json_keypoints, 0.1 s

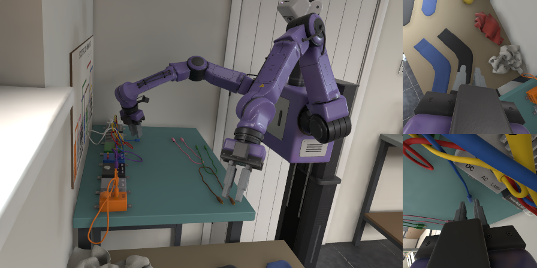R 573 -362 864, -28 -26 -93, 69 -73 0, 20. L 466 445 993, 34 42 -84, 77 -64 -1, 20. Base. Camera 777 1058 1349, -32 -90 -31, -95 30 11
{"right": {"points": [605.9, -330.6, 974.6, 559.0, -346.9, 863.5, 586.8, -376.2, 863.5]}, "left": {"points": [424.8, 394.7, 1093.8, 481.6, 432.4, 992.9, 450.6, 458.2, 993.2]}, "base": [0.0, 0.0, 0.000]}

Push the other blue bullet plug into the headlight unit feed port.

{"right": {"points": [602.9, -333.5, 956.8, 557.2, -350.7, 845.3, 585.1, -379.8, 845.6]}, "left": {"points": [425.0, 394.8, 1093.6, 481.8, 432.5, 992.8, 450.7, 458.3, 993.1]}}
